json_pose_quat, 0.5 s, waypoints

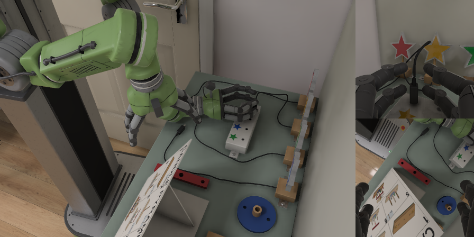R 351 -179 251, 3 16 -99, 84 53 12, 126, tips 18 -74 147, 18 74 147, -18 74 147, -18 -74 147. L 525 103 75, 96 26 6, 27 -96 -2, 21, tips 19 19 147, 18 -18 147, -18 -20 146, -18 20 146. Base. Camera 545 -598 782, -24 62 -75, 96 28 -7
{"right": {"position": [0.351, -0.179, 0.251], "rotation": [0.025, -0.479, -0.874, -0.080], "gripper": 0.126, "thumb": [0.018, -0.074, 0.147], "index": [0.018, 0.074, 0.147], "middle": [-0.018, 0.074, 0.147], "ring": [-0.018, -0.074, 0.147]}, "left": {"position": [0.525, 0.103, 0.075], "rotation": [0.103, -0.681, -0.087, -0.720], "gripper": 0.021, "thumb": [0.019, 0.019, 0.147], "index": [0.018, -0.018, 0.147], "middle": [-0.018, -0.020, 0.146], "ring": [-0.018, 0.020, 0.146]}, "base": [0.000, 0.000, 0.000]}

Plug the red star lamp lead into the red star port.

{"left": {"position": [0.507, 0.100, 0.076], "rotation": [0.110, -0.682, -0.098, -0.716], "gripper": 0.026, "thumb": [0.019, 0.021, 0.147], "index": [0.018, -0.021, 0.147], "middle": [-0.018, -0.021, 0.146], "ring": [-0.018, 0.021, 0.147]}}
